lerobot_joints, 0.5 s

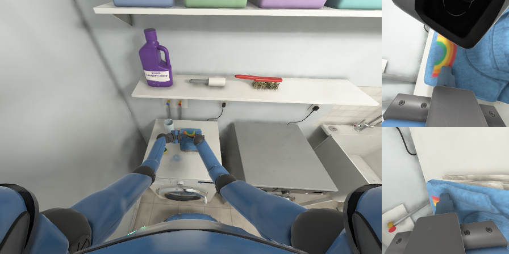R joints -20 24 55 -23 -38 123, 698 -51 87, 71 0 -71, -71 0 -71, 0. L joints -3 29 43 58 -42 -137, 699 56 88, 56 -59 -58, -72 0 -70, 0. Torso joints 841. Base. Camera 105 0 912, 63 0 -77, 0 -100 0
{"right_j1.pos": -19.6, "right_j2.pos": 24.5, "right_j3.pos": 54.7, "right_j4.pos": -22.7, "right_j5.pos": -38.0, "right_j6.pos": 122.6, "right_grip.pos": 0, "left_j1.pos": -3.2, "left_j2.pos": 28.6, "left_j3.pos": 42.5, "left_j4.pos": 57.8, "left_j5.pos": -41.5, "left_j6.pos": -137.1, "left_grip.pos": 0, "t1.pos": 840.8, "forward.pos": 0.0, "left.pos": 0.0, "turn_left.pos": 0.0}

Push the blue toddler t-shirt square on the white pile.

{"right_j1.pos": -19.3, "right_j2.pos": 26.1, "right_j3.pos": 51.9, "right_j4.pos": -23.0, "right_j5.pos": -36.8, "right_j6.pos": 122.9, "right_grip.pos": 0, "left_j1.pos": -3.4, "left_j2.pos": 30.8, "left_j3.pos": 38.6, "left_j4.pos": 59.4, "left_j5.pos": -40.5, "left_j6.pos": -139.1, "left_grip.pos": 0, "t1.pos": 840.7, "forward.pos": 0.0, "left.pos": -0.2, "turn_left.pos": 0.0}
